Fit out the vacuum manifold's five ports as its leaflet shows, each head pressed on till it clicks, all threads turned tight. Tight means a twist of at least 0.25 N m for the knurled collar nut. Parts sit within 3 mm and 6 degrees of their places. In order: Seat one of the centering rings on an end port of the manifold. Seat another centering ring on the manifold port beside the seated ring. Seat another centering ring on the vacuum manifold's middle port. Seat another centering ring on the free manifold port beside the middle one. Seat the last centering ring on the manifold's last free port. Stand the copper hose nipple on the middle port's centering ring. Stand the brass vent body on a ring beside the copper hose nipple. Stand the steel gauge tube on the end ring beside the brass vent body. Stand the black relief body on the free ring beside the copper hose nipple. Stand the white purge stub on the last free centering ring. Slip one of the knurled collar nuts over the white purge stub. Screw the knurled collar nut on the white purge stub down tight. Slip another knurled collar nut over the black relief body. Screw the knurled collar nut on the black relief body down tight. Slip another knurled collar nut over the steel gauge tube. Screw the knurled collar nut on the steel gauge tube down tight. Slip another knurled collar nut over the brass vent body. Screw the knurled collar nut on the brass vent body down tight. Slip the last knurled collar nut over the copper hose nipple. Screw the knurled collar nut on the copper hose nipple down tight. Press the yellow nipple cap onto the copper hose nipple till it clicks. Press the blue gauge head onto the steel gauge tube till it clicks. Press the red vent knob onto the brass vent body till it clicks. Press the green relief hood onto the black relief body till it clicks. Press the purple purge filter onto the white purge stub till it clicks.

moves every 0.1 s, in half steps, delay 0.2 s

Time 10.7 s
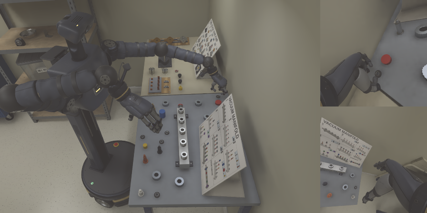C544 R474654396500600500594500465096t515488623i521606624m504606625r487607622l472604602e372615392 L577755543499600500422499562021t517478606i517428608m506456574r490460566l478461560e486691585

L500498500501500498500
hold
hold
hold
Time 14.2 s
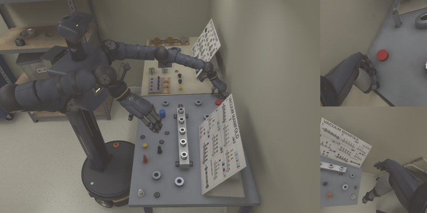C544 R474654396500600500594500465096t515488623i521606624m504606625r487607622l472604602e372615392 L578763543500600500422500563012t517473606i518435607m506456569r490459561l479460555e486696580

L461444476
L445444464
L432448454
L426452449t500499500
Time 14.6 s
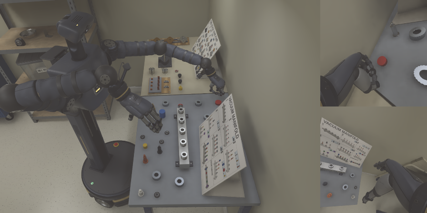C544 R474654396500600500594500465096t515488623i521606624m504606625r487607622l472604602e372615392 L572752539501600500422500563011t517472606i518435607m506456569r490459561l479460555e485690588

L424458448
L421466448
L421468446e491482518
L419474444e497482510
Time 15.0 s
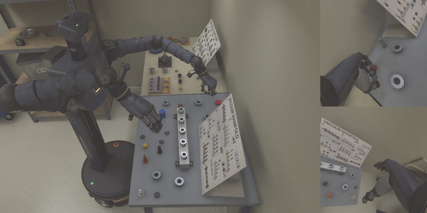C544 R474654396500600500594500465096t515488623i521606624m504606625r487607622l472604602e372615392 L556742528501600500422501563011t517472606i518435607m506456569r490459561l479460555e481684599

L419478444
L418482443
L418484443
L416488445
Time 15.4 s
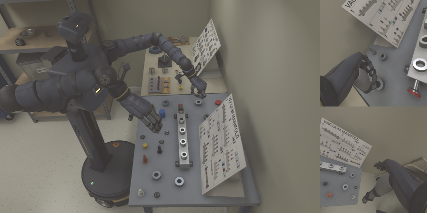C544 R474654396500600500594500465096t515488623i521606624m504606625r487607622l472604602e372616392 L538737516501600500422501563011t517472607i518435607m506456569r490459561l479460555e480681601

L421494448
L430500453
L446508462
L464516475
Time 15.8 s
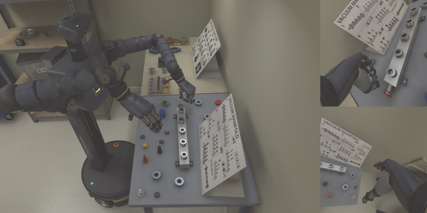C544 R474654396500600500594500465096t515488623i521606624m504606625r487607622l472604602e372616392 L520735504501600500422501563011t517472607i518435607m506456569r490459561l479460555e481682599

L480516487
L492508497500500503500
hold
hold
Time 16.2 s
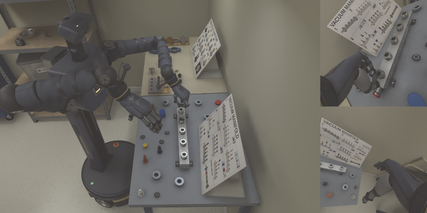C544 R474654396500600500594500465096t515488623i521606624m504606625r487607622l472604602e372616392 L513737499500600500422500563011t517472607i518435607m506456569r490459561l479460555e483684595

hold
L498510496503500502500
L496520492506500505500
L495526494508500506500
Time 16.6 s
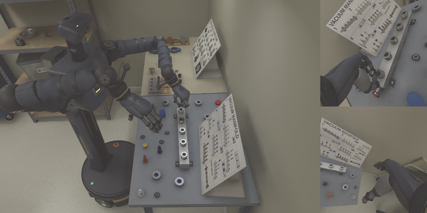C544 R474654396500600500594500465096t515488623i521606624m504606625r487607622l472604602e372616392 L513738499499600500422499563011t517472607i518435607m506456569r490459561l479460555e483684595

L500524497509500504500e508498483
L501520498
L500512500
L499506502
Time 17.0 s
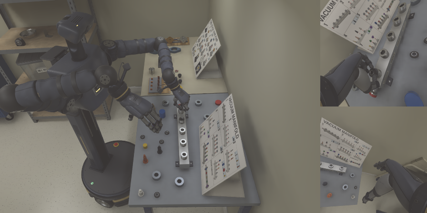C544 R474654396500600500594500465096t515488623i521606624m504606625r487607622l472604602e372615392 L513743498496600506422493563011t517472607i518435607m506456569r490459561l479460555e485685591

hold
L500500500
hold
Li500502500
Li500501500
Lt500501500i500499500
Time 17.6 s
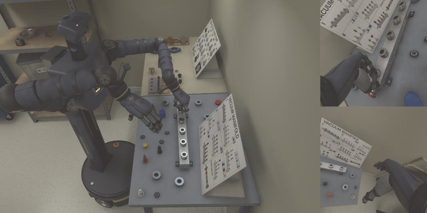C544 R474654396500600500594500465096t515488623i521606624m504606625r487607622l472604602e372615392 L513744498496600506422493563011t517472607i518435607m506456569r490459561l479460555e485686591

Lt500503500i500498500
Lt500504500i500497500
Lt499505500i499495499m500500501r500500501
Lt499504500i499495500m500500503r500500502l500500502
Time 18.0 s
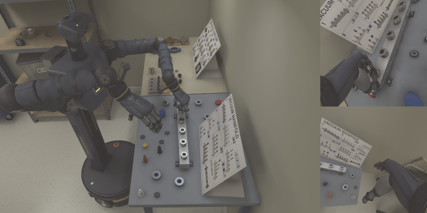C544 R474654396500600500594500465096t515488623i521606624m504606625r487607622l472604602e372615392 L513744498496600506422493563012t517473607i517434608m506456569r490459561l479460555e485686591

Lm500500504r500501503l500501503
Lm500500504r500501503
Lr500500502l500501502
Lr500500502
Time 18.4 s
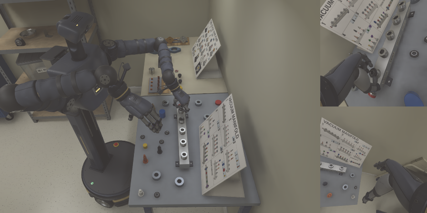C544 R474654396500600500594500465096t515488623i521606624m504606625r487607622l472604602e372615392 L513744498496600506422493563020t517478606i517429607m506456571r490459563l478460557e485686591

Lm500500501
Ll501500501
L498496499
L494480498
L484464491498502499500
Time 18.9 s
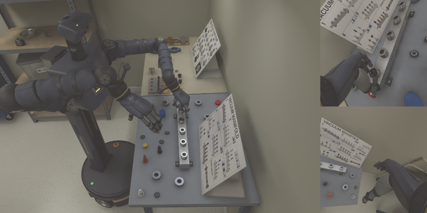C544 R474654396500600500594500465096t515488623i521606624m504606625r487607622l472604602e372615392 L513744498496600506422493563021t516478606i517428608m506457574r490460566l479461559e485686591

L459466474497504498500
L431480458498506499500
L417494450497508500500
L414504448497508500500e515512454
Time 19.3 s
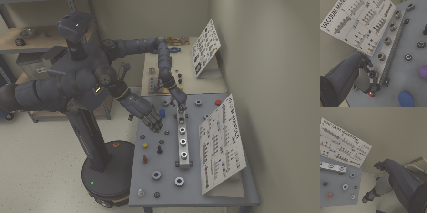C544 R474654396500600500594500465096t515488623i521606624m504606625r487607622l472604602e372615392 L506738495497600505424494564021t516478606i517428608m506457574r490460566l479461560e485684590

L414512448498508499500e516512442
L416516449498508499500
L417520450498508499500
L417524450498508499500
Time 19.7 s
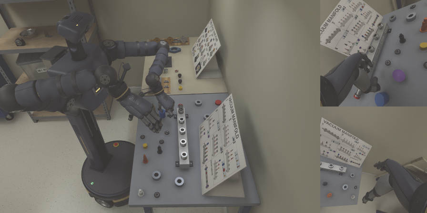C544 R474654396500600500594500465096t515488623i521606624m504606625r487607622l472604602e372615392 L488739483498600504428496569021t516478606i517428608m506457574r490460566l479461560e489687580

L417530450497506498500
L422536451497506498500
L426544455498508499500e490538430
L433548460498506499500e485540436
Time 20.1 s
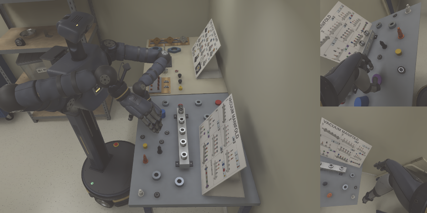C544 R474654396500600500594500465096t515488623i521606624m504606625r487607622l472604602e372615392 L470745472499600502431498573021t516478606i517428608m506457574r490460566l479461560e490694564

L449546472497504500500e484538458
L470540483497504500500e487528478
L488524493498502499500
hold
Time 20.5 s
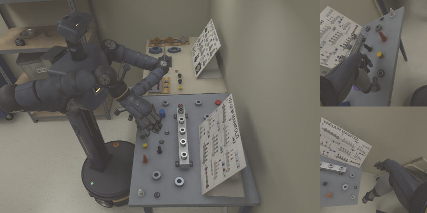C544 R474654395500600500594500465096t515488623i521606624m504606625r487607622l472604602e372615392 L457755464500600501434499575021t516478606i517428608m506457574r490460566l479461560e487703551

hold
hold
L500510500
L500522500
L500528500
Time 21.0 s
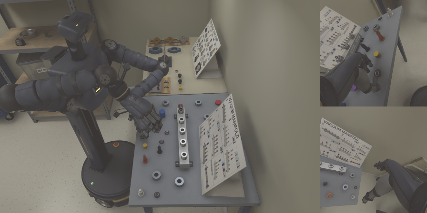C544 R474654396500600500594500465096t515488623i521606624m504606625r487607622l472604602e372615392 L456757464500600500435500576021t516478606i517428608m506457574r490460566l479461560e486705550

L500524500
L500518500
L500512500
L500508500
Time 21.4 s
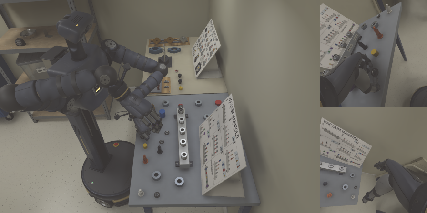C544 R474654396500600500594500465096t515488623i521606624m504606625r487607622l472604602e372615392 L456762464500600500435500576021t516478606i517428608m506457574r490460566l479461560e485708550

hold
Li500499501
hold
Lt501496500i500503501
Lt501495500i501504501
hold
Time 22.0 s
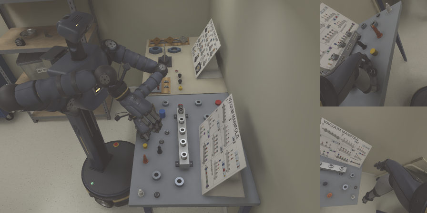C544 R474654396500600500594500465096t515488623i521606624m504606625r487607622l472604602e372615392 L456764463501600500435500576020t516478606i517429607m506457574r490460566l479461560e484708550

Li500504500
Lt500498500i500504500
Lt500499500i500500501
Lt500501500i500501500m500500499r500500499l500500499
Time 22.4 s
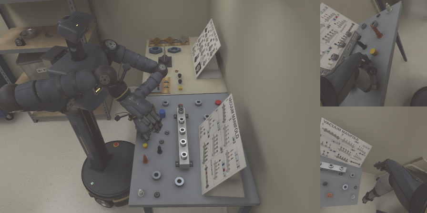C544 R474654396500600500594500465096t515488623i521606624m504606625r487607622l472604602e372615392 L456764463501600500435501576014t517474606i518433607m506457574r490460566l479461560e484708550

Lm500500497r500500497l500500498
Lt500499500i500503500l500500497
Lm500500497r500500497
L499502502i500502500m500500497l500499498
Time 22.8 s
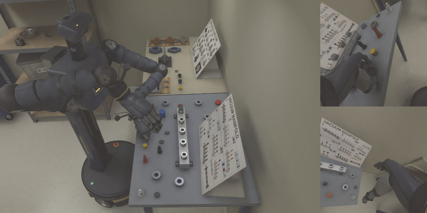C544 R474654396500600500594500465096t515488623i521606624m504606625r487607622l472604602e372615392 L456764463500600500435500576014t517474606i517434607m506456572r490460564l479461558e484709550

L499502502
Lt500498500i500502500r500499498l500499499
L499500502
L499498502
L500486503
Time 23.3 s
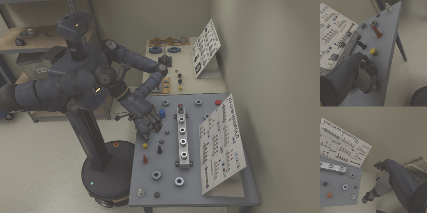C544 R474654396500600500594500465096t515488623i521606624m504606625r487607622l472604602e372615392 L456764463500600500435500576013t517473606i517434607m506456569r490460562l478460556e484708550

L503470502
L518452503t500497499i500503499m500500499e517466508
L534440508e521454518
L556436515e522448537
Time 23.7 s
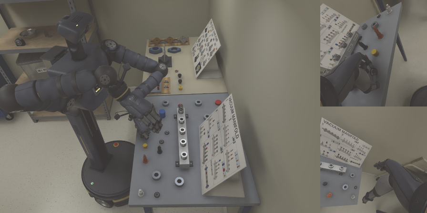C544 R474654396500600500594500465096t515488623i521606624m504606625r487607622l472604602e372615392 L456760464500600500435500576012t517473607i517435608m506456569r490459561l478460555e485707550

L574436521e520446553
L586442525e516448562
L591452526e510452560
L595460526e504458558
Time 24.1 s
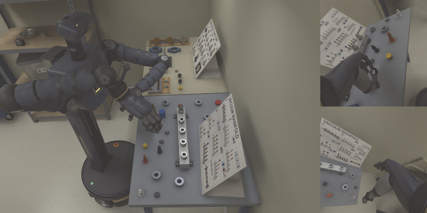C544 R474654395500600500594500465096t515488623i521606624m504606625r487607622l472604602e372615392 L468747467500600500435500576012t517473607i518435608m506456568r490459561l478460555e489696558

L598466526e501464556
L600474527e497474550
L600480527e496478542
L594488525e496482532
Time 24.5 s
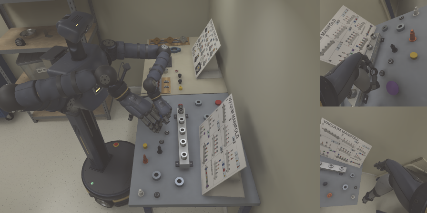C544 R474654396500600500594500465096t515488623i521606624m504606625r487607622l472604602e372615392 L489738472500600500435500576012t517473607i518435608m506456568r490459561l478460555e491687570

L580498523498498499500e496490522
L558510516
L534518508500500500500
L516514505
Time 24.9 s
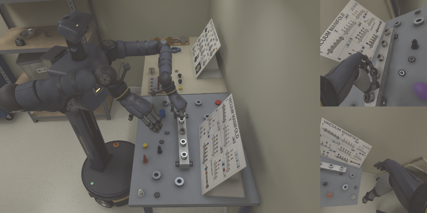C544 R474654396500600500594500465096t515488623i521606624m504606625r487607622l472604602e372615392 L509735478500600500434500575012t517473607i518435608m506456568r490459561l478460555e490683578

hold
hold
hold
L497510500504500511500
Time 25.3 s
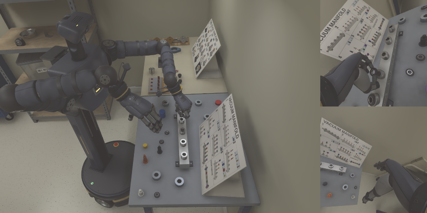C544 R474654396500600500594500465096t515488623i521606624m504606625r487607622l472604602e372615392 L514738479500600500435500576012t517473607i518435608m506456568r490459561l478460555e489684578

L497522500510500520500
L500526497510500523500
L502526497509500522500
L501520498506500515500
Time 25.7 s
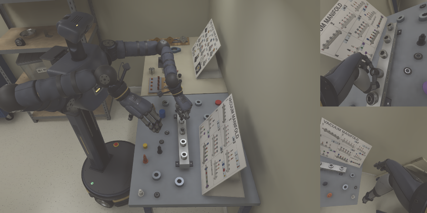C544 R474654396500600500594500465096t515488623i521606624m504606625r487607622l472604602e372615392 L513740480493600503435493575012t517473607i518435608m506456568r490459561l478460555e490684576

L500512500
hold
L499504502
hold
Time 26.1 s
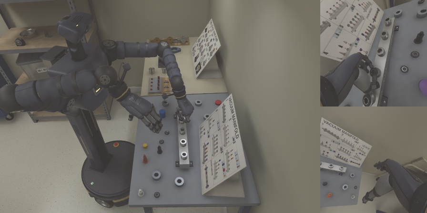C544 R474654396500600500594500465096t515488623i521606624m504606625r487607622l472604602e372615392 L513744479482598508436482575011t517473607i518436607m506456568r490459561l478460555e490685573

hold
Lt501499499i500501500
Lt501500500i500500501
Lt500502500i500498500
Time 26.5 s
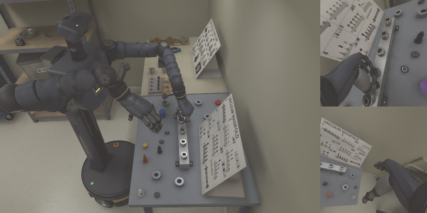C544 R474654396500600500594500465096t515488623i521606624m504606625r487607622l472604602e372615392 L513744479482598508436482575011t517473607i518436607m506456568r490459561l478460555e490686573

Lt499503500i499497500
Lt499505501i499495500
Lt499504500i499493501m500500502r500500501l500500501
Li499493502m500500504r500500502l500500502
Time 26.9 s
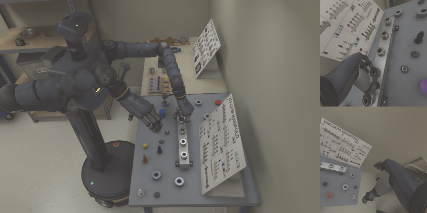C544 R474654396500600500594500465096t515488623i521606624m504606625r487607622l472604602e372615392 L513744479482598508436482575014t517474607i518435606m506456568r490459561l478460555e490686573

Lt500501499i499493502m500500505r500501503
Li500498501r500501503l500500502
Li500501500m500500502r500500502
Lr500500502
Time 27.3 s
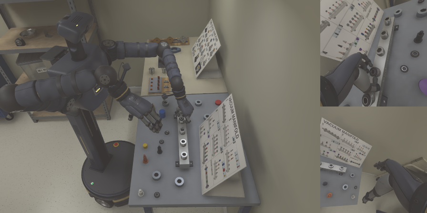C544 R474654396500600500594500465096t515488623i521606624m504606625r487607622l472604602e372615392 L513745479482598508436482575022t516478607i517427608m506457572r490459563l478460557e490686573

Lm500500501l501501501
Ll501501501
L500492500498500499500
L497478500496500495500
L486474495496506492500
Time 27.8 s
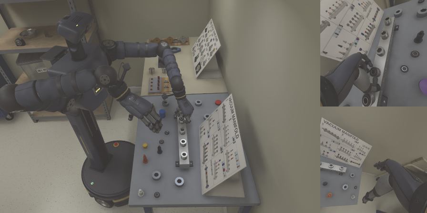C544 R474654396500600500594500465096t515488623i521606624m504606625r487607622l472604602e372615392 L513745479482598508436482575021t516479607i517428608m506457574r490460566l479461559e490686573

L467480488495514494500
L453496480495520494500
L445516476495524494500
L442532474495524494500e499516492
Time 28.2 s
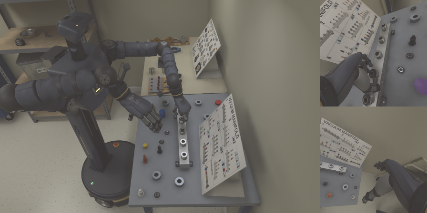C544 R474654396500600500594500465096t515488623i521606624m504606625r487607622l472604602e372615392 L508740477487599505441488580021t516479607i517428608m506457574r490460566l479461559e490684574

L444540475493524492500
L451546478493522492500
L459550484495518494500
L470546487495514494500
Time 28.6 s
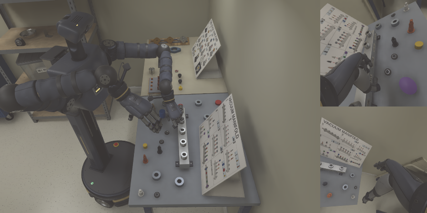C544 R474654396500600500594500465096t515488623i521606624m504606625r487607622l472604602e372615392 L496747472494600503456495590021t516479607i517428608m506457574r490460566l479461559e490688573

L480538493496508492500
L491524498498504493500
hold
L500500500
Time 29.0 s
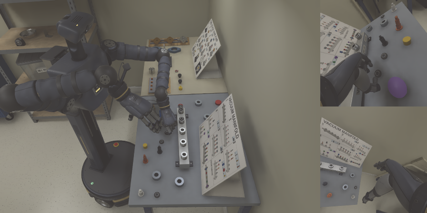C544 R474654396500600500594500465096t515488623i521606624m504606625r487607622l472604602e372615392 L491756469500600500464499593021t516479607i517428608m506457574r490460566l479461559e489695571

hold
hold
L501512498
L503524500
L502528501
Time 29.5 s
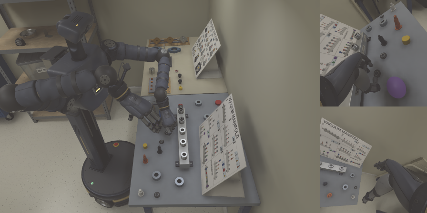C544 R474654396500600500594500465096t515488623i521606624m504606625r487607622l472604602e372615392 L491757469500600500464500593021t516479607i517428608m506457574r490460566l479461559e488696571

L500524500
L498520499
L500514500
hold
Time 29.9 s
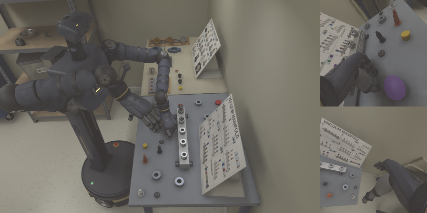C544 R474654396500600500594500465096t515488623i521606624m504606625r487607622l472604602e372615392 L491763469500600500464500593021t516479607i517428608m506457574r490460566l479461559e487698571

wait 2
Lt501496500i500503501
Lt501495500i501504501
Li501504501
Lt500497500i500505500
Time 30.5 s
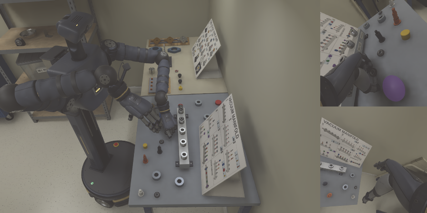C544 R474654396500600500594500465096t515488623i521606624m504606625r487607622l472604602e372615392 L491764469500600500464500593020t516478606i517429607m506457574r490460566l479461559e487699571

L499504502i500505500
Lt500498500i500505500
Lt500501500i500501500
Lm500500497r500500498l500500498
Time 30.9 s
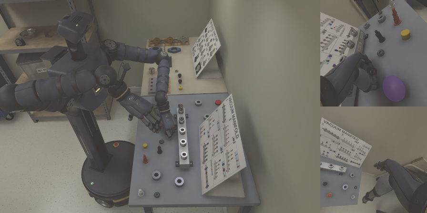C544 R474654396500600500594500465096t515488623i521606624m504606625r487607622l472604602e372615392 L491764469500600500464500593013t517473606i517434607m506457574r490460566l479461559e487699571

Lt500498499i500502499r500500497
Li500502500m500500497l500500497
Lm500500497r500500498
hold
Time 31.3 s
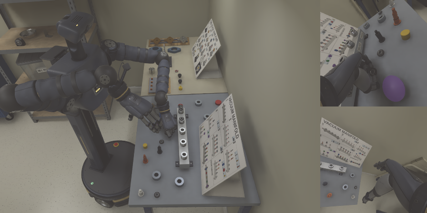C544 R474654396500600500594500465096t515488623i521606624m504606625r487607622l472604602e372615392 L491764469500600500464500593012t517473606i518435607m506457571r490460564l479461557e487699571

L502502501r499499498l500499499
L502500501
L502498501
L502488501e504486501
L502476501
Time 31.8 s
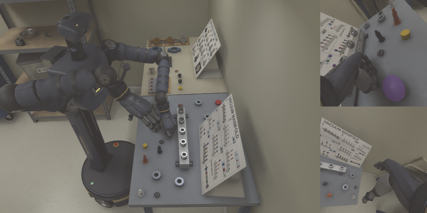C544 R474654396500600500594500465096t515488623i521606624m504606625r487607622l472604602e372615392 L491763469500600500464500593012t517473606i517435607m506457569r490459561l478460555e487699571

L505460496
L513446492
L527434488
L539428482
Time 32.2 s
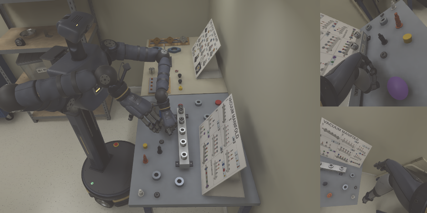C544 R474654396500600500594500465096t515488623i521606624m504606625r487607622l472604602e372615392 L492757469500600500464500593012t517473606i517434608m506457569r490459561l478460555e488696571

L551430476
L559440472
L559454472e509468472
L552470474e506478472
